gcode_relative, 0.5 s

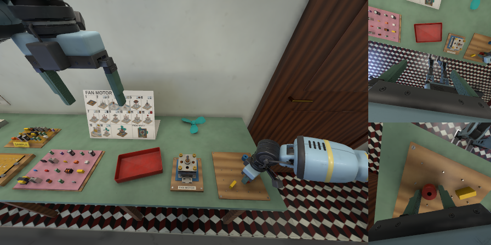R 407 -288 28, 0 -1 -100, -58 82 -1, 44. L 377 212 463, 0 0 -100, 0 -100 0, 110. Base. Head 2 42. Camera 144 3 609, 74 3 -67, 3 -100 0

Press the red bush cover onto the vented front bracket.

T1 G91 G1 X-0.1 Y0.1 Z4.7 A0.0 B0.0 C0.0 S23.5
